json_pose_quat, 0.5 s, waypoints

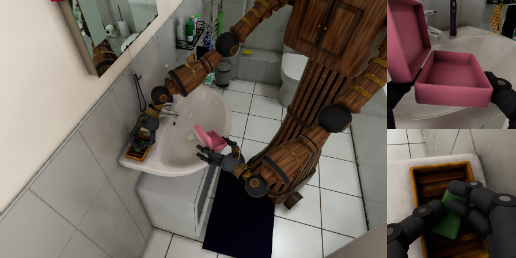R 837 -235 34, 63 14 -76, 48 -84 25, 4, tips 0 -17 144, 23 5 145, 0 4 145, -23 20 146. L 590 -25 74, -3 -100 -7, -100 4 -8, 60, tips 0 41 145, 23 -78 145, 0 -36 146, -23 -78 145. Camera 969 405 818, -36 -55 -75, -82 56 -3
{"right": {"position": [0.837, -0.235, 0.034], "rotation": [0.029, 0.896, 0.281, 0.344], "gripper": 0.004, "thumb": [0.000, -0.017, 0.144], "index": [0.023, 0.005, 0.145], "middle": [0.000, 0.004, 0.145], "ring": [-0.023, 0.020, 0.146]}, "left": {"position": [0.590, -0.025, 0.074], "rotation": [0.471, 0.488, -0.544, 0.494], "gripper": 0.060, "thumb": [0.000, 0.041, 0.145], "index": [0.023, -0.078, 0.145], "middle": [0.000, -0.036, 0.146], "ring": [-0.023, -0.078, 0.145]}}

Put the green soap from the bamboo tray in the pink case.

{"right": {"position": [0.836, -0.234, 0.034], "rotation": [0.029, 0.896, 0.281, 0.343], "gripper": 0.001, "thumb": [0.000, -0.015, 0.144], "index": [0.023, 0.005, 0.146], "middle": [0.000, 0.004, 0.146], "ring": [-0.023, 0.017, 0.146]}, "left": {"position": [0.590, -0.024, 0.074], "rotation": [0.470, 0.488, -0.544, 0.494], "gripper": 0.045, "thumb": [0.000, 0.020, 0.141], "middle": [0.000, -0.005, 0.137]}}
